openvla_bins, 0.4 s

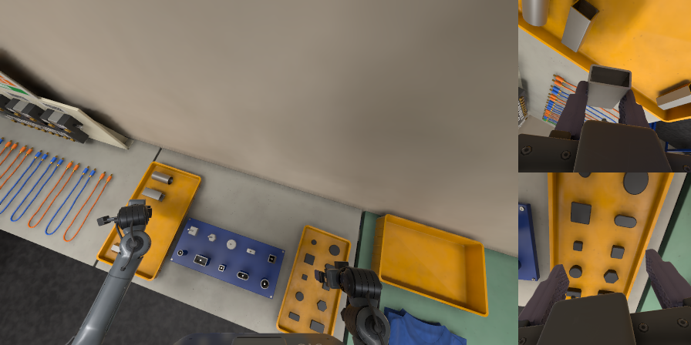R 250 349 689, 0 36 93, 100 0 0, 94. L -464 148 780, -46 8 89, -1 100 -9, 39. Base. Head 0 69. Camera 941, 0 -36 -93

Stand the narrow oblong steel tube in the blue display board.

128 128 128 128 128 128 255 195 146 103 161 151 83 0 128 128 128 128 128
